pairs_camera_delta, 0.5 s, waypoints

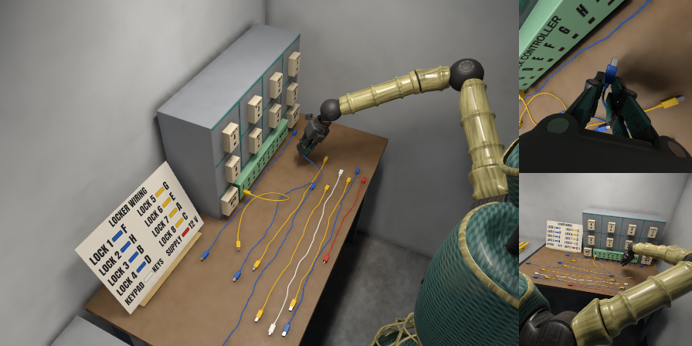R 186 -100 1751, -40 63 66, 89 10 45, 14. Base. Camera 1265, 0 -71 -71

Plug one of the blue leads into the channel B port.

position x=-44 y=+52 z=-59 rotation rx=-11.4 ry=-31.8 rz=-1.8 grip=-14 | base forward=+0 left=+0 turn_left=+0.0
